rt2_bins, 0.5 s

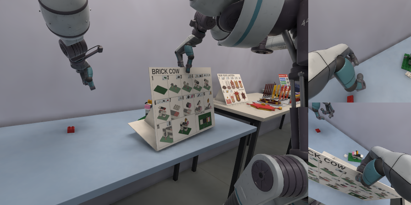R 394 256 339, -17 -13 -98, 78 59 -21, 0, tips 22 42 152, 30 59 154, 6 61 153. L 397 715 207, 17 -29 -94, -91 -41 -4, 20, tips 24 -30 133, 25 -87 135, 9 -54 92. Base. Camera -554 477 394, 97 -8 -24, -6 -99 9

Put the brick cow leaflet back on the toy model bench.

0 130 130 116 128 128 128 255 128 128 128 128 128 128 128 128 128 128 128 128 128 128 128 212 128 128 128 128 128 128 128 128 128 128 128 128
